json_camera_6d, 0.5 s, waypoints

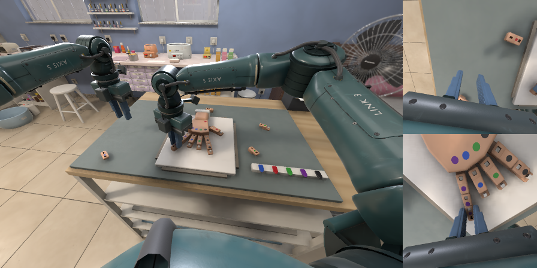R -85 29 475, -1 76 65, 82 38 -43, 15. L -284 -69 511, 0 75 66, 94 22 -25, 30. Base. Head -14 41. Camera 381, 0 -76 -65
{"right": {"position": [-0.085, 0.029, 0.475], "rotation": [0.575, -0.530, 0.624, 0.818, 0.385, -0.427], "gripper": 0.015}, "left": {"position": [-0.284, -0.069, 0.511], "rotation": [0.328, -0.623, 0.710, 0.945, 0.215, -0.247], "gripper": 0.030}, "base": [0.000, 0.000, 0.000], "head": [-0.236, 0.714]}

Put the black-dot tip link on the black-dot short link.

{"right": {"position": [-0.085, 0.032, 0.478], "rotation": [0.575, -0.534, 0.620, 0.818, 0.379, -0.432], "gripper": 0.030}, "left": {"position": [-0.284, -0.069, 0.512], "rotation": [0.328, -0.623, 0.711, 0.945, 0.215, -0.247], "gripper": 0.030}, "base": [0.000, 0.000, 0.000], "head": [-0.235, 0.713]}
